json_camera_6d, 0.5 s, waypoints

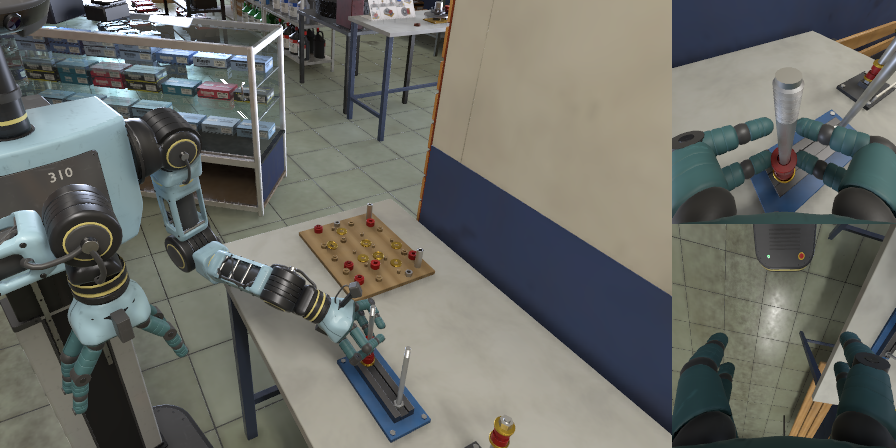R -269 183 619, -4 82 57, 74 -36 57, 112, tips 19 -66 131, 19 66 131, -19 66 131, -19 -66 131. L 89 226 929, 85 48 23, -9 56 -82, 17, tips 19 17 109, 19 -17 109, -19 -17 109, -19 17 109. Base. Camera 802, 3 -82 -57
{"right": {"position": [-0.269, 0.183, 0.619], "rotation": [-0.670, -0.440, 0.598, 0.742, -0.358, 0.567], "gripper": 0.112, "thumb": [0.019, -0.066, 0.131], "index": [0.019, 0.066, 0.131], "middle": [-0.019, 0.066, 0.131], "ring": [-0.019, -0.066, 0.131]}, "left": {"position": [0.089, 0.226, 0.929], "rotation": [0.524, -0.676, -0.519, -0.094, 0.560, -0.823], "gripper": 0.017, "thumb": [0.019, 0.017, 0.109], "index": [0.019, -0.017, 0.109], "middle": [-0.019, -0.017, 0.109], "ring": [-0.019, 0.017, 0.109]}, "base": [0.000, 0.000, 0.000]}

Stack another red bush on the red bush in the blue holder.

{"right": {"position": [-0.269, 0.183, 0.619], "rotation": [-0.669, -0.440, 0.598, 0.742, -0.358, 0.567], "gripper": 0.112, "thumb": [0.019, -0.066, 0.131], "index": [0.019, 0.066, 0.131], "middle": [-0.019, 0.066, 0.131], "ring": [-0.019, -0.066, 0.131]}, "left": {"position": [0.089, 0.242, 0.940], "rotation": [0.525, -0.675, -0.518, -0.095, 0.558, -0.824], "gripper": 0.033, "thumb": [0.019, 0.025, 0.109], "index": [0.019, -0.025, 0.109], "middle": [-0.019, -0.019, 0.105], "ring": [-0.019, 0.019, 0.105]}, "base": [0.000, 0.000, 0.000]}
